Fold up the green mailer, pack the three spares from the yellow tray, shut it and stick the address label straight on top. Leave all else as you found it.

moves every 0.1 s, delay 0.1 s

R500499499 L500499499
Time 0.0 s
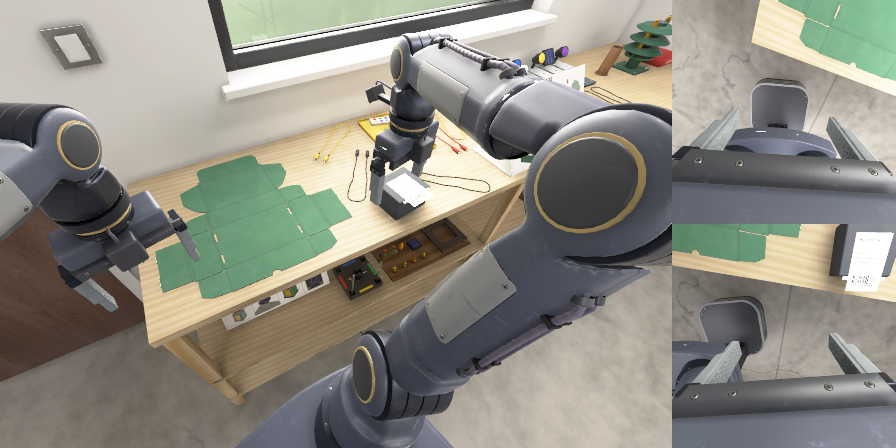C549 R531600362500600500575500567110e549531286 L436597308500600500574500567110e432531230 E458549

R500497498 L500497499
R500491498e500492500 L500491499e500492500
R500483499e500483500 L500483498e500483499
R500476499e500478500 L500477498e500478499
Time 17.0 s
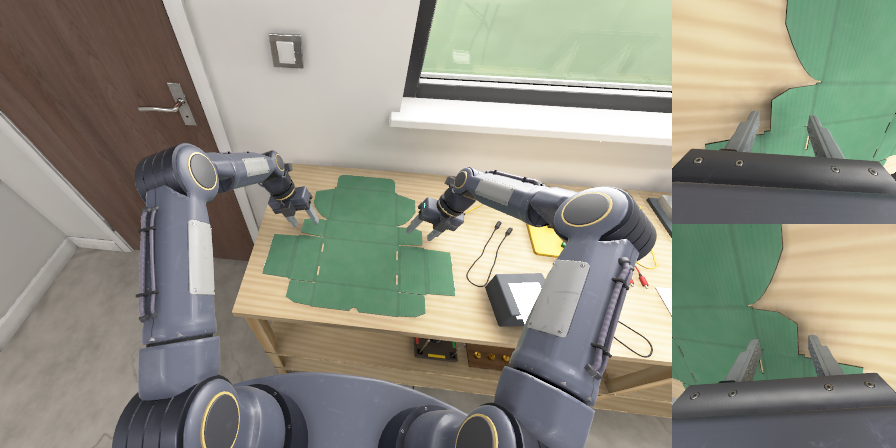C552 R562682384465593504593536489060e596585316 L479683394536593496592464488060e441581336 E506552

R484501501501501506500 L516500497500500494500
R483492501502500509500 L516492497499499491500
R482484501502500512500 L516485497498500488500
R470477502 L529477495499501490500
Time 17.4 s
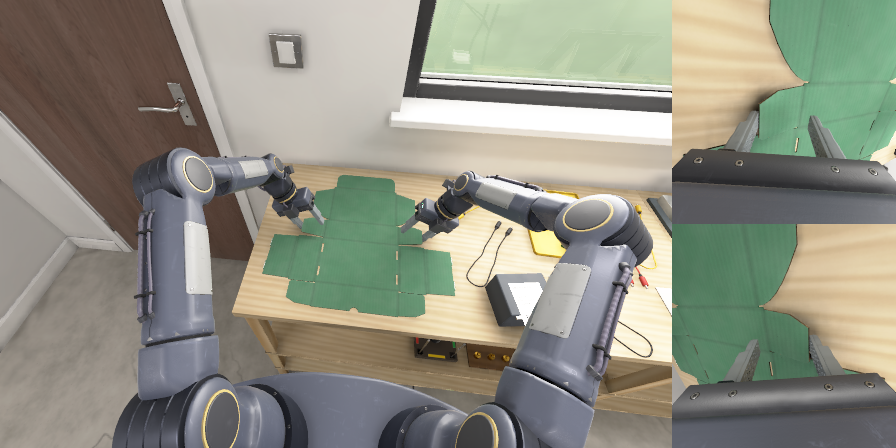C552 R557682384453588506588547489061e599588316 L485682393547588494587453490061e438583336 E506552

R466476503 L533476494500500497500
R463482504 L536482494
R465494503 L534494494
R470506503500500501500 L530506495500500499500
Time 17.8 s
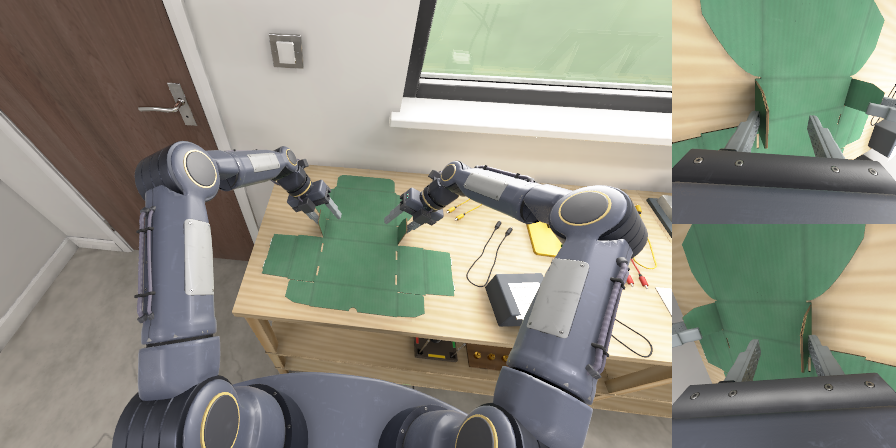C552 R545674386449586506585551489060e595585317 L497675392551586494585448489060e442580335 E506552

R475514502500500502500 L525513496500500498500
R482518501501500503500 L518517497500500497500
R489517500 L511517498
R495510500500500502500 L505511498500500498500
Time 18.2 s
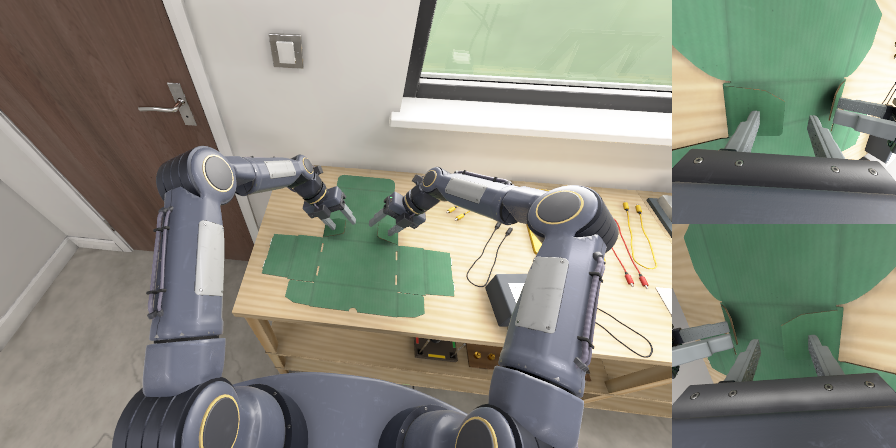C552 R534679387447585507584553489060e590589321 L508680390553585494584447489060e447584337 E506552

R498502499500500501500 L501502498500500499500
R500496499500500499500 L500496499499500501500
R503489498499500496500 L496489499500500504500
R514480497499500491500 L486480501501500509500
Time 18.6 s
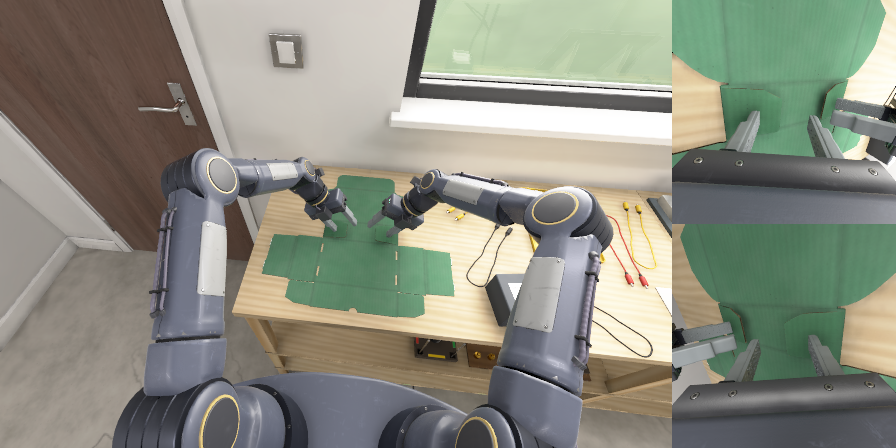C552 R533681387448585506584552489060e590590321 L509681390552585493584447489060e448585338 E506552

R524477492499499486500e493471493 L474477498502500514500
R532487474498500483500e498466486 L462488481502500517500
R535500452497500482500 L454501463503500518500
R531506439498500484500 L455507449502500516500
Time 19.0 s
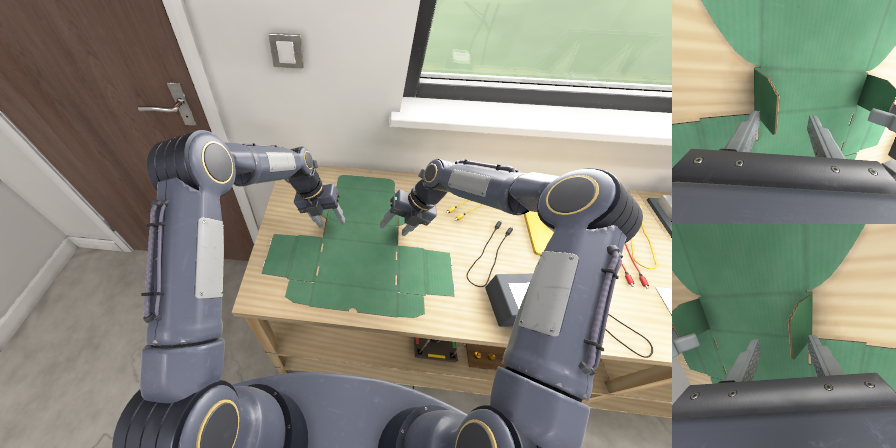C552 R542674383464593505592537488060e588578317 L499675388537593495592463488060e450573333 E506552

R522507435498500486500 L461507443502500514500
R515508434498500488500 L468508440501500512500
R511509433498500490500 L472509438501500510500
R506512433499500493500 L477513437501500507500
